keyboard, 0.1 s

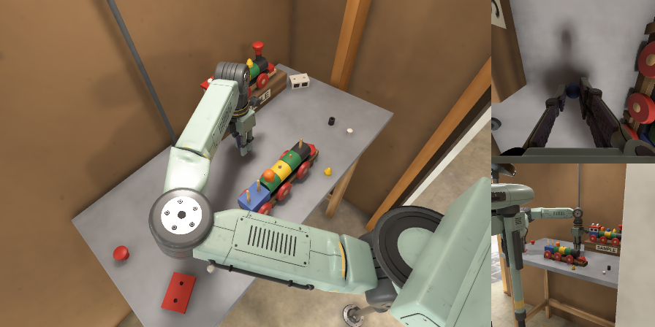R -63 615 520, 0 100 0, 73 0 -68, 22. Base. Camera 667, -7 81 59, 100 9 0

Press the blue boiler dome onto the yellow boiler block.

> d14 r18 s16 x9
